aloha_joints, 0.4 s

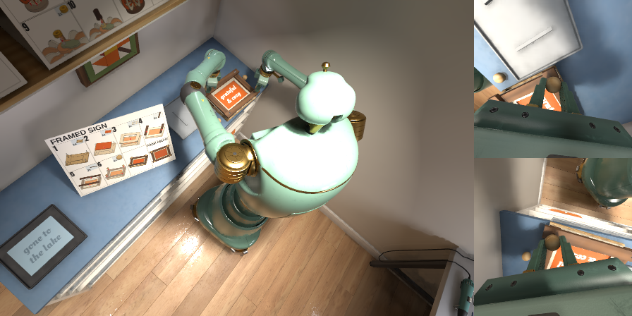R joints 54 27 -54 84 93 -121 -151, 514 -189 858, -1 0 -100, -81 58 0, 27. L joints 84 8 -103 54 113 -84 147, 570 73 854, 0 0 -100, 96 -27 0, 27. Torso joints 348. Base. Camera -138 515 1986, 25 -35 -90, -37 -89 24
[1.471, 0.133, -1.795, 0.937, 1.975, -1.475, 2.558, 0.24, 0.951, 0.480, -0.942, 1.468, 1.631, -2.104, -2.638, 0.24, 0.348, 0.000, 0.000, 0.000]

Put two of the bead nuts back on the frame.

[1.462, 0.116, -1.796, 0.920, 1.969, -1.469, 2.558, 0.00, 0.937, 0.474, -0.946, 1.467, 1.601, -2.086, -2.652, 0.00, 0.348, 0.000, 0.000, 0.000]
